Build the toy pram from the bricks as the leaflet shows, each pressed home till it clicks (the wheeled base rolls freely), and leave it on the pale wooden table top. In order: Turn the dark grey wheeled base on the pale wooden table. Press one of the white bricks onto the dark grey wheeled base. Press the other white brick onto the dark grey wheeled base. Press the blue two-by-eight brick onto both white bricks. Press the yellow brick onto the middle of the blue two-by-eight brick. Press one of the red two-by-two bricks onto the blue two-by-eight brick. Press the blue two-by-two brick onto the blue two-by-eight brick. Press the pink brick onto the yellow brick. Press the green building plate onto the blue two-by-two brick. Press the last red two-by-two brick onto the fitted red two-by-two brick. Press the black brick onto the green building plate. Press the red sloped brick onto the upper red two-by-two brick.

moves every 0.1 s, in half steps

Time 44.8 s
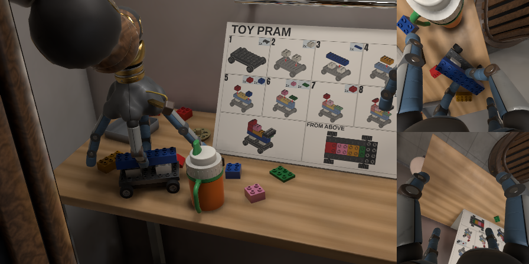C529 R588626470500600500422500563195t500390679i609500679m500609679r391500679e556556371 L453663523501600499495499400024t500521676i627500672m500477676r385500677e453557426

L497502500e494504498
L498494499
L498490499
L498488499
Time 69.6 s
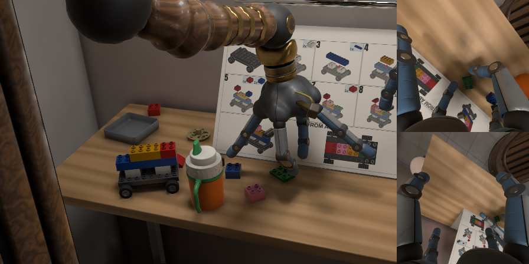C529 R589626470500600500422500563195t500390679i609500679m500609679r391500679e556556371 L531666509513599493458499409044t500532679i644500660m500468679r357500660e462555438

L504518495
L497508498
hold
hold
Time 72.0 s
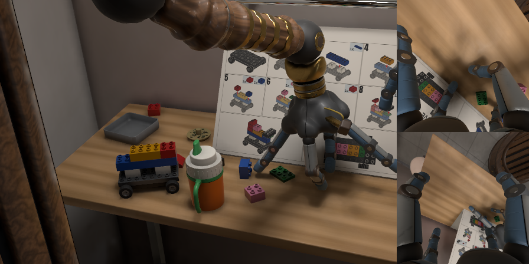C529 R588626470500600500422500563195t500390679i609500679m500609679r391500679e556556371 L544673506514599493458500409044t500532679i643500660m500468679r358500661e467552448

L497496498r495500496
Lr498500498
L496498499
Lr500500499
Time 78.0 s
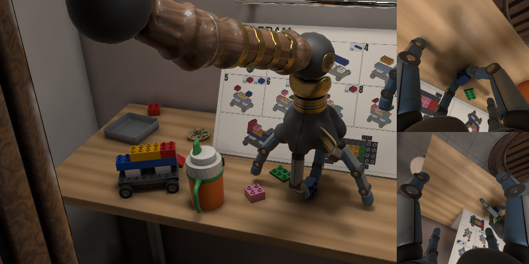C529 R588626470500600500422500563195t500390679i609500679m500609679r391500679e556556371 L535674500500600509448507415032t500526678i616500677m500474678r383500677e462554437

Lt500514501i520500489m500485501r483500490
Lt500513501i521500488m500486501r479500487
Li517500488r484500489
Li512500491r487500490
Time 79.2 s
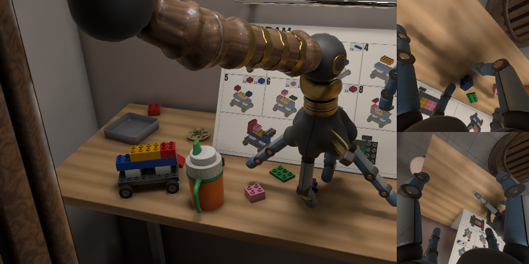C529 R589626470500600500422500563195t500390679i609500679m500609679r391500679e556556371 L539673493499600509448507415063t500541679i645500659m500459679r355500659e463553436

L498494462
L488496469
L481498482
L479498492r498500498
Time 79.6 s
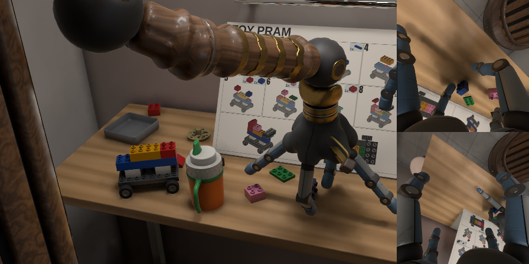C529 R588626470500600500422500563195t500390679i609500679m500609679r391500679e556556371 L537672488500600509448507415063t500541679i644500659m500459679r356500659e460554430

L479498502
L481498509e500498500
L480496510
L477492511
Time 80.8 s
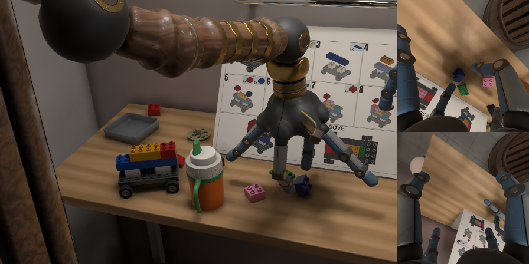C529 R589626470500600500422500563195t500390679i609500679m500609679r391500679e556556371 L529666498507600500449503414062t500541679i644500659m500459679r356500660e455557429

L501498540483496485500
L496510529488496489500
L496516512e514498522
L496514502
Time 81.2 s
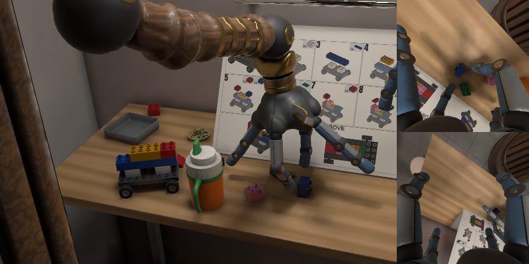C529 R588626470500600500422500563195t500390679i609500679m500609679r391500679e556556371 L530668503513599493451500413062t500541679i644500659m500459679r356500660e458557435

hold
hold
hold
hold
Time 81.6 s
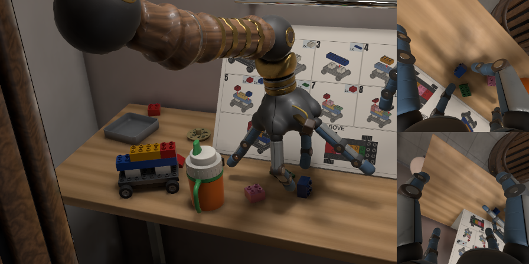C529 R588626470500600500422500563195t500390679i609500679m500609679r391500679e556556371 L530669503513599493451500413062t500541679i644500659m500459679r356500660e458557435

L515500483504508505500
L531502463509514509500
L530508452510518510500
L517516453509518511500
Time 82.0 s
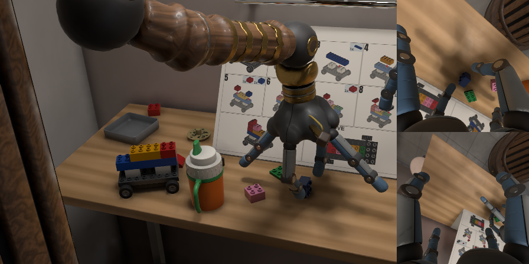C529 R589626470500600500422500563195t500390679i609500679m500609679r391500679e556556371 L535670496506600497442501418062t500541679i644500659m500459679r356500660e459556435

L502520460509518511500
L492522467509518511500
L486516482507518510500
L484506495506516509500
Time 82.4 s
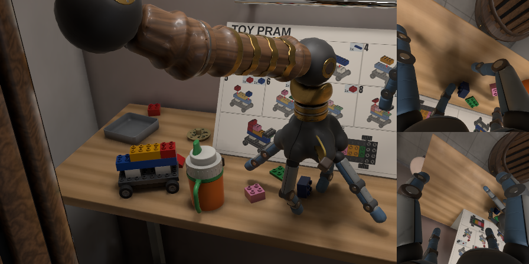C529 R588626470500600500422500563195t500390679i609500679m500609679r391500679e556556371 L533675491497600504432501427062t500541679i644500659m500459679r356500660e459556435

L482502504503510507500
L481498506
L483494507
L484490505
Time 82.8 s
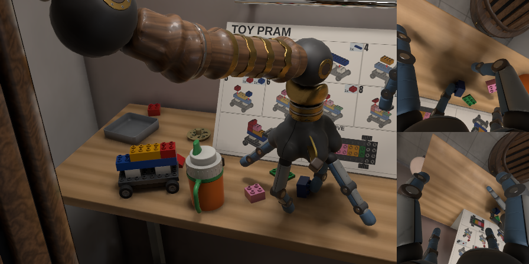C529 R588626470500600500422500563195t500390679i609500679m500609679r391500679e556556371 L530674492495600504429500429062t500541679i644500659m500459679r356500660e457557435

L484486505e497498490
L482486504
L483488507
L480490508
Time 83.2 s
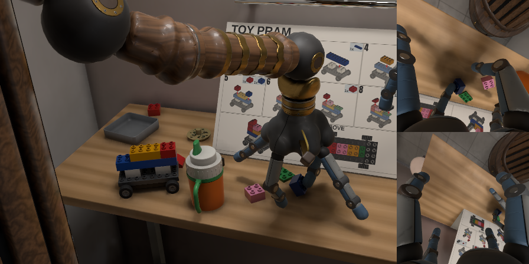C529 R588626470500600500422500563195t500390679i609500679m500609679r391500679e556556371 L527672494495600504429500429062t500541679i644500659m500459679r356500660e455558432

L479490509
L479490509
L479490509
L480490508
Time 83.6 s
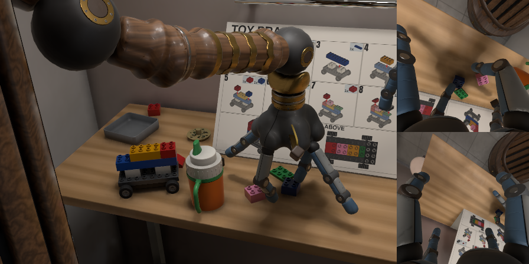C529 R588626470500600500422500563195t500390679i609500679m500609679r391500679e556556371 L523670496495600504430500429062t500541679i644500659m500459679r356500660e452560431

L487488508501496498500
L497486508498494496500
L502484511496488492500
L505486516494482491500
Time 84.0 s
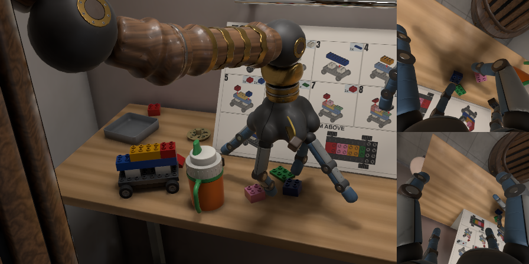C529 R588626470500600500422500563195t500390679i609500679m500609679r391500679e556556371 L523667498499600502435501424062t500541679i644500659m500459679r356500660e451560430

L506488519494480491500
L506490519494482491500
L504492515494482488500
L503492512493482490500e518490503
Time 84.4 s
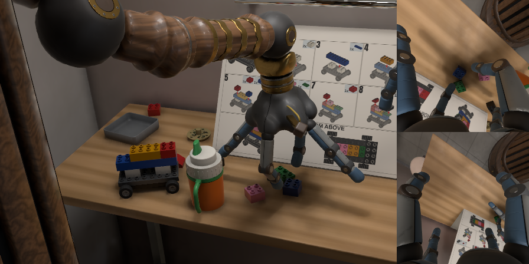C529 R588626470500600500422500563195t500390679i609500679m500609679r391500679e556556371 L524665501507600498446502416062t500541679i644500659m500459679r356500660e453559431

L503494512494484491500e520488507
L503498512495486494500
L502504511495486494500
L502512511495488494500
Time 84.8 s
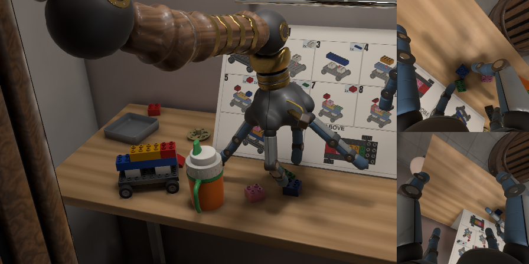C529 R588626470500600500422500563195t500390679i609500679m500609679r391500679e556556371 L526666504512599494456500410062t500541679i644500659m500459679r356500660e456557432

L500516507498492496500
L497516500
hold
hold
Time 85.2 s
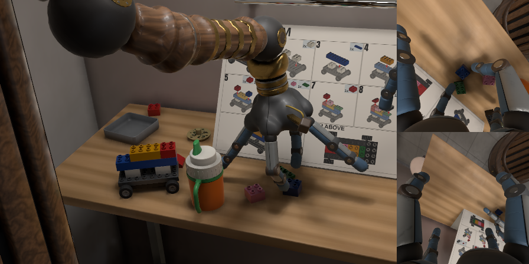C529 R588626470500600500422500563195t500390679i609500679m500609679r391500679e556556371 L526669505513599494458500409062t500541679i644500659m500459679r356500660e457557434

L498498499
L498500499498500499500
hold
L497498500
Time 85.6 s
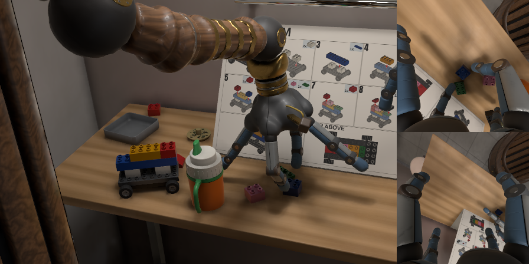C529 R588626470500600500422500563195t500390679i609500679m500609679r391500679e556556371 L526669504513599493458500409062t500541679i644500659m500459679r356500660e457557434

L497500500t500497500m500502500r498500498
L502514497t500492500m500508500
L506528495500498500500t500488500m500511500
L505528496t500488500m500512500
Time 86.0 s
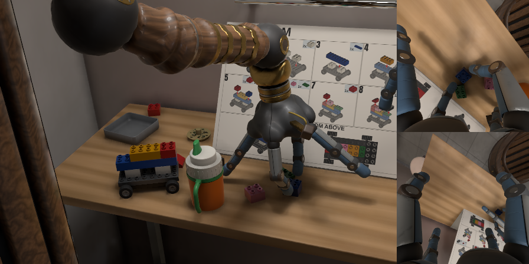C529 R588626470500600500422500563195t500390679i609500679m500609679r391500679e556556371 L527673504513599493459499409046t500532679i644500659m500466679r357500660e457557436

L500520500501498498500t500488500m500512500
L497510500t500493500m500512500
L496502499t500493496i500500499m500511495r498500498
Lt500498499i502500498m500502499r497500497
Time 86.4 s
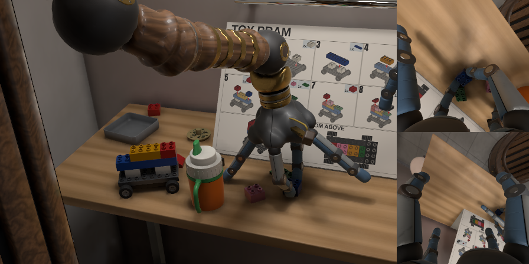C529 R588626470500600500422500563195t500390679i609500679m500609679r391500679e556556371 L527675504514599494460500409028t500524678i643500660m500477678r357500661e457558437

L497496498t500487494i499500500m500516491r499500499
L497484500t500478489i498500502m500529483r502500502
L494470505t500471482i494500505m500540472r506500505
L489458515500502500500t500473483i493500505m500539473r508500506
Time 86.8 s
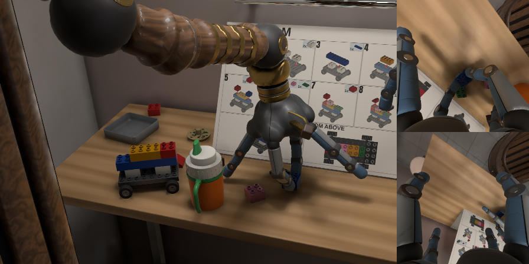C529 R588626470500600500422500563195t500390679i609500679m500609679r391500679e556556371 L527671505514599494459500409025t500521678i638500665m500477678r362500664e457558436

L481452526502504501500t500475484i493500505m500537475r508500506e506496492
L467448538502506501500i494500504m500536476r507500505e502498497
L455448549t500476485i493500505m500535477r506500504e498502503
L440450555501502498500t500477485i493500504r505500503e491508506
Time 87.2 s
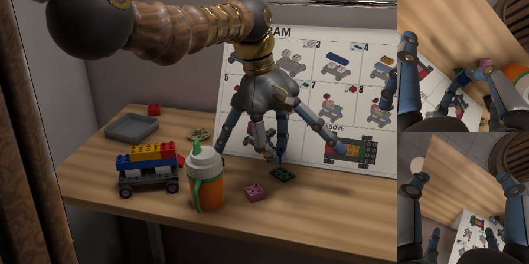C529 R588626470500600500422500563195t500390679i609500679m500609679r391500679e556556371 L520660514514599495457501410025t500521678i630500670m500477678r370500670e456558434

L427452553501500498500m500534478e485510504
L416456545502494501500t500477486i499500500r504500502e481512499
L409460538499490502500i496500502r504500502e479512495
L403466528499486502500i495500503r505500503e478510489
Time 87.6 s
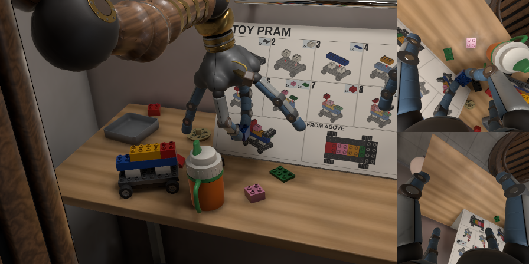C529 R588626470500600500422500563195t500390679i609500679m500609679r391500679e556556371 L501650523514599496461502408025t500521678i625500673m500477678r375500673e451561432

L400472519499484502500i494500503r505500502e479508485
L397478512499484502500e481506482
L395482508499482502500
L394486503499480502500i497500501r504500502
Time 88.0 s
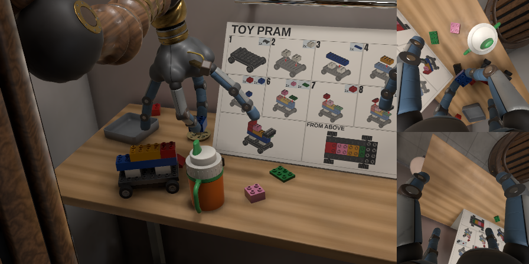C529 R588626470500600500422500563195t500390679i609500679m500609679r391500679e556556371 L480646526515599498473502404025t500521678i620500676m500477678r380500675e446562427

L394490497499478502500
L394496493497476500500t500478486i497500501r504500502e528476481
L394502490497476500500e537474487
L398508488497478500500e525482493
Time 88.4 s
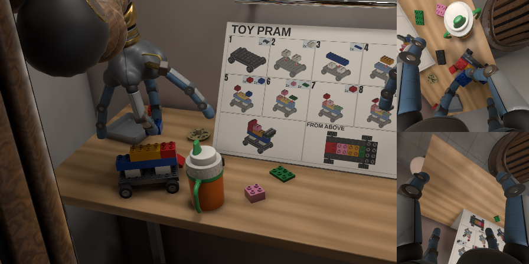C529 R588626470500600500422500563195t500390679i609500679m500609679r391500679e556556371 L457645524516599499490501400025t500521678i616500677m500477678r384500677e449558422

L405512488499480502500e535480506
L421520490499484502500e533484512
L443526491499488502500
L466526495499492502500
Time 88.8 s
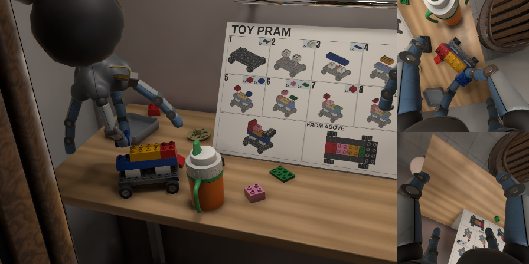C529 R588626470500600500422500563195t500390679i609500679m500609679r391500679e556556371 L443650522516599501501500400025t500521678i616500677m500477678r384500677e454556423

L484520498
L493510500
L496502499
hold
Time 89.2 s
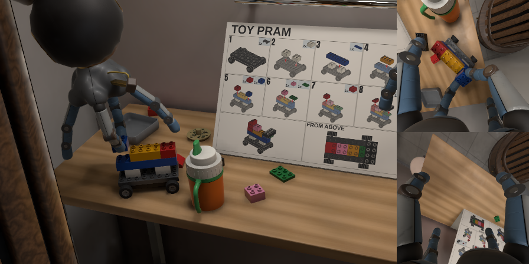C529 R588626470500600500422500563195t500390679i609500679m500609679r391500679e556556371 L441652522516599500502500400025t500521678i616500677m500477678r384500677e454556424

hold
L498508499
L500516497499498502500
L498516496
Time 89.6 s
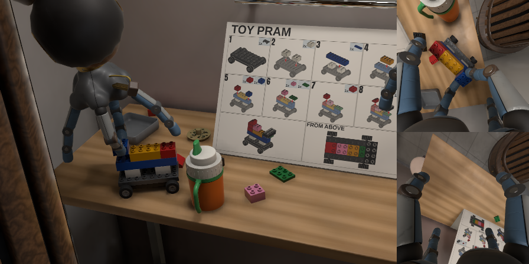C529 R588626470500600500422500563195t500390679i609500679m500609679r391500679e556556371 L442654522515599500503500400025t500521678i616500677m500477678r384500677e454556424

L498512499
L498512499
L498512499
L497508500
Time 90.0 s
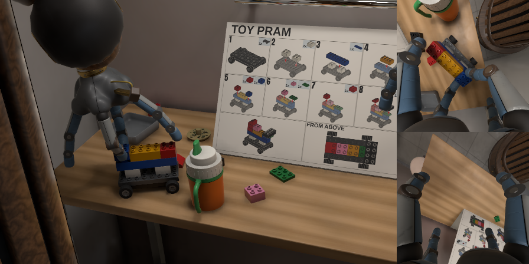C529 R588626470500600500422500563195t500390679i609500679m500609679r391500679e556556371 L442657522515599500503499400025t500521678i616500677m500477678r384500677e454556425

L497504500
L497504500
L497504500
L497506500
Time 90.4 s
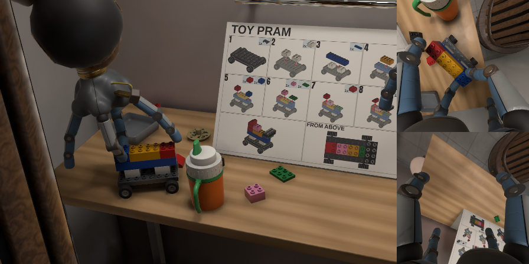C529 R588626470500600500422500563195t500390679i609500679m500609679r391500679e556556371 L442657522515599500503500400025t500521678i616500677m500477678r384500677e454557425

L498510499
L498514499
L498516499
hold
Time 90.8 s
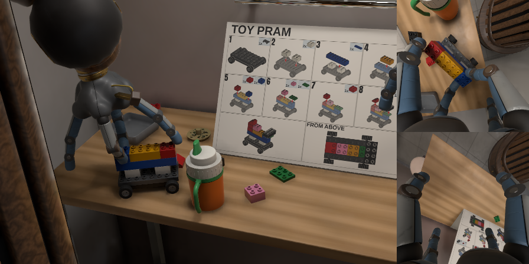C529 R588626470500600500422500563195t500390679i609500679m500609679r391500679e556556371 L442658522515599500503500400024t500521677i616500677m500477678r384500677e453557425

Lt500476485i499500500m500536476
Lt500475484m500537475
L498512499
Lt500481488m500529482
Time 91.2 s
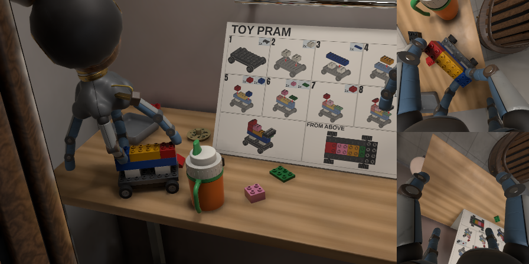C529 R588626470500600500422500563195t500390679i609500679m500609679r391500679e556556371 L442658522515599500503500400024t500521677i615500677m500477677r384500677e453557426

L498506499t500493497m500511495
L497500498t500501500m500500501
L498500499t500501500m500499500
Lt500502500m500499500
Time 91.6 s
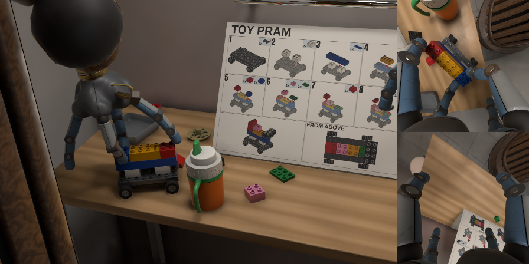C529 R588626470500600500422500563195t500390679i609500679m500609679r391500679e556556371 L442658522515599500503500400029t500523678i615500677m500475678r384500677e454557425

Lt500502499m500498499
L497498498t500506500i506500498m500494500r495500497
L500486497t500514500i518500491m500486500r483500491
L506472495500502500500t500516501i520500489m500483501r480500489e499494487
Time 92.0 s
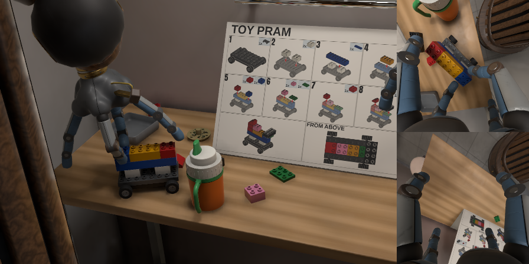C529 R588626470500600500422500563195t500390679i609500679m500609679r391500679e556556371 L442656522515599500503500400046t500533678i625500672m500467678r374500672e454556425

L525456486502508501500i521500486m500489501r481500488
L543444474505514504500t500505501i515500489r487500491
L564446463505518506500i511500492r492500493e534452450
L579456456505522506500i506500495r493500494e545440451
